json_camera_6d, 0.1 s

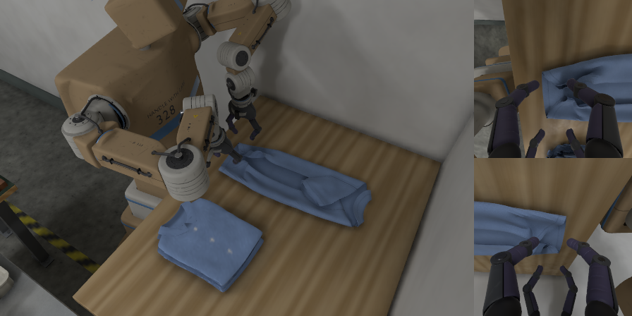R -34 -2 1176, 19 37 91, -88 -34 32, 46, tips 0 -31 146, 0 31 147. L 23 -82 1247, 6 61 79, 88 34 -33, 46, tips 0 31 146, 0 -31 147. Base. Camera 1744, -2 -67 -74
{"right": {"position": [-0.034, -0.002, 1.176], "rotation": [-0.431, 0.864, -0.261, -0.882, -0.342, 0.324], "gripper": 0.046, "thumb": [0.000, -0.031, 0.146], "index": [0.000, 0.031, 0.147]}, "left": {"position": [0.023, -0.082, 1.247], "rotation": [0.472, -0.715, 0.515, 0.880, 0.343, -0.329], "gripper": 0.046, "thumb": [0.000, 0.031, 0.146], "index": [0.000, -0.031, 0.147]}, "base": [0.000, 0.000, 0.000]}

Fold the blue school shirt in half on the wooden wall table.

{"right": {"position": [-0.034, -0.003, 1.176], "rotation": [-0.432, 0.861, -0.267, -0.882, -0.341, 0.326], "gripper": 0.046, "thumb": [0.000, -0.031, 0.146], "index": [0.000, 0.031, 0.147]}, "left": {"position": [0.023, -0.082, 1.247], "rotation": [0.473, -0.715, 0.515, 0.879, 0.344, -0.329], "gripper": 0.045, "thumb": [0.000, 0.031, 0.146], "index": [0.000, -0.031, 0.147]}, "base": [0.000, 0.000, 0.001]}
